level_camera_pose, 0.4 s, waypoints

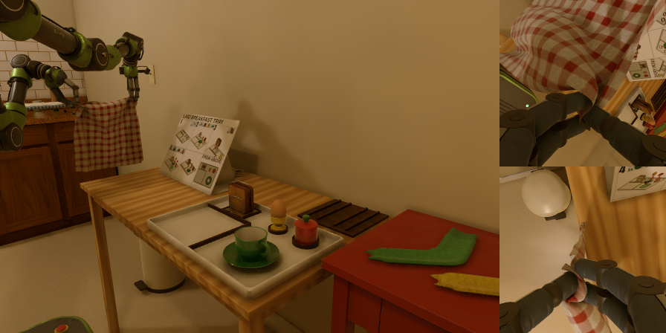R -522 99 1545, 0 100 0, 55 0 -83, 0, tips 0 -11 144, 12 1 146, -12 1 145. L -707 102 1385, 58 81 -7, 81 -59 -4, 0, tips 0 9 144, 12 -4 146, -12 -2 146. Base. Camera 1201, 0 27 96, 100 2 0
R369525636500600500555500417000t500500500i500500500m500500500 L323525596558581493581441496000t500500500i500500500m500500500 B500500500

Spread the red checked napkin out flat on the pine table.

R370525636t500512495i500490495m500491495 Lt500485493i500511495m500512494
